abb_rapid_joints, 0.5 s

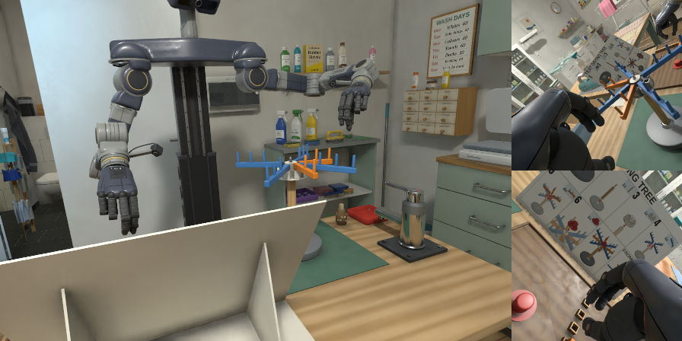R joints 72 24 -75 107 19 -68 0, 502 -250 144, 13 -9 -99, 98 17 11, 16, tips 15 31 124, 24 62 125, 7 62 126, -10 40 66, -21 39 59. L joints 94 84 -86 88 135 -65 -67, 444 376 322, 22 -27 -94, -60 72 -35, 40, tips 15 -19 125, 24 -74 125, 6 -74 125, -10 -40 66, -21 -39 59. Torso joints 711. Base. Camera 1178 -178 402, -92 32 -23, 34 94 -5
T_ROB_R: MoveAbsJ [71.8,24.4,-74.7,106.5,19.0,-68.0,-0.3], vmax, fine, tool0;
T_ROB_R: g_MoveTo 15.8;
T_ROB_R: Set_thumb [15.1,31.3,124.2];
T_ROB_R: Set_index [23.7,62.3,125.1];
T_ROB_R: Set_middle [6.6,61.9,125.6];
T_ROB_R: Set_ring [-10.0,40.1,65.9];
T_ROB_R: Set_little [-21.2,39.1,59.3];
T_ROB_L: MoveAbsJ [93.8,83.8,-85.6,87.5,134.7,-65.3,-67.0], vmax, fine, tool0;
T_ROB_L: g_MoveTo 39.6;
T_ROB_L: Set_thumb [15.2,-19.5,124.5];
T_ROB_L: Set_index [23.9,-74.1,125.3];
T_ROB_L: Set_middle [6.5,-73.9,125.0];
T_ROB_L: Set_ring [-9.8,-40.1,66.2];
T_ROB_L: Set_little [-21.5,-39.4,59.3];
Set_torso [710.8];
Set_base [0.0,0.0,0.0];

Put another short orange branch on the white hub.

T_ROB_R: MoveAbsJ [77.5,20.8,-74.9,94.7,14.4,-59.8,-1.6], vmax, fine, tool0;
T_ROB_R: g_MoveTo 16.0;
T_ROB_R: Set_thumb [15.2,31.6,124.4];
T_ROB_R: Set_index [23.7,61.5,125.1];
T_ROB_R: Set_middle [6.1,61.9,125.6];
T_ROB_R: Set_ring [-10.1,40.2,65.9];
T_ROB_R: Set_little [-20.9,39.0,59.3];
T_ROB_L: MoveAbsJ [93.8,83.7,-85.6,87.5,134.6,-65.3,-67.1], vmax, fine, tool0;
T_ROB_L: g_MoveTo 39.3;
T_ROB_L: Set_thumb [15.0,-19.5,124.5];
T_ROB_L: Set_index [24.4,-74.3,125.3];
T_ROB_L: Set_middle [5.7,-74.2,125.7];
T_ROB_L: Set_ring [-9.8,-40.4,65.6];
T_ROB_L: Set_little [-21.3,-39.4,59.3];
Set_base [0.1,0.1,0.0];
